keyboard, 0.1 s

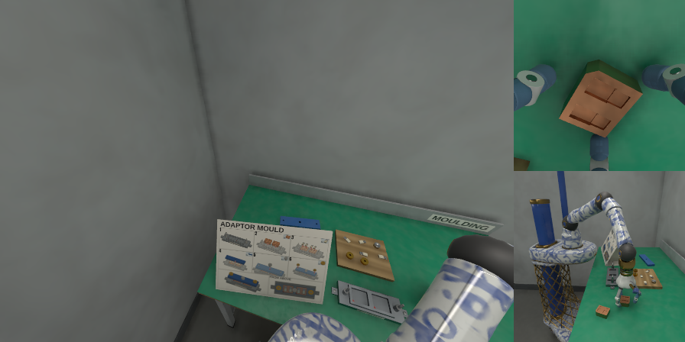R 679 792 184, -1 100 1, -42 0 -91, 77, tips 0 -47 146, 40 23 146, -40 23 146. Base. Camera 813, 0 63 78, 100 0 0

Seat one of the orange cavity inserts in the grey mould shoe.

> x7 thumb 0 5 0 index -4 -2 0 middle 4 -2 0
